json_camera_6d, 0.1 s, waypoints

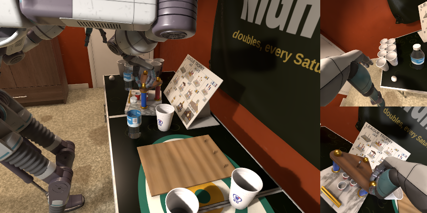R -88 -121 1052, -4 85 53, 97 -9 23, 15, tips 21 40 153, 34 76 154, 8 76 154. L -433 -434 1332, -3 84 54, -69 37 -62, 119, tips 21 14 152, 30 -130 154, 6 -130 154. Base. Camera 624, 5 -85 -52
{"right": {"position": [-0.088, -0.121, 1.052], "rotation": [-0.243, -0.522, 0.818, 0.969, -0.093, 0.229], "gripper": 0.015, "thumb": [0.021, 0.040, 0.153], "index": [0.034, 0.076, 0.154], "middle": [0.008, 0.076, 0.154]}, "left": {"position": [-0.433, -0.434, 1.332], "rotation": [0.721, 0.395, -0.569, -0.692, 0.369, -0.621], "gripper": 0.119, "thumb": [0.021, 0.014, 0.152], "index": [0.030, -0.130, 0.154], "middle": [0.006, -0.130, 0.154]}, "base": [0.000, 0.000, 0.000]}

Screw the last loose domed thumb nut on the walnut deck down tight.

{"right": {"position": [-0.086, -0.122, 1.054], "rotation": [0.259, -0.495, 0.829, 0.965, 0.162, -0.204], "gripper": 0.000, "thumb": [0.023, 0.057, 0.148], "index": [0.032, 0.067, 0.151], "middle": [0.008, 0.070, 0.152]}, "left": {"position": [-0.433, -0.434, 1.332], "rotation": [0.717, 0.393, -0.575, -0.696, 0.366, -0.618], "gripper": 0.119, "thumb": [0.021, 0.014, 0.152], "index": [0.030, -0.130, 0.154], "middle": [0.006, -0.130, 0.154]}, "base": [0.000, 0.000, 0.000]}
